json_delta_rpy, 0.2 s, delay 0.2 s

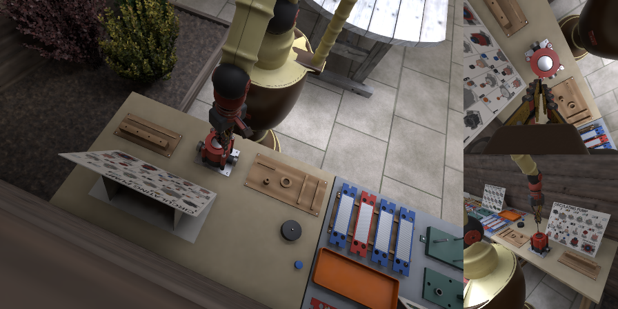R 460 10 1025, 2 2 -100, -88 48 -1, 4. Base. Camera 827 124 1756, -41 -9 -91, -39 92 8

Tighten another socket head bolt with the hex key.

{"arm": {"position": {"x": -1.3, "y": 1.4, "z": 0.0}, "rotation": {"roll": 0.0, "pitch": -0.1, "yaw": -8.6}, "grip": 0.00}}
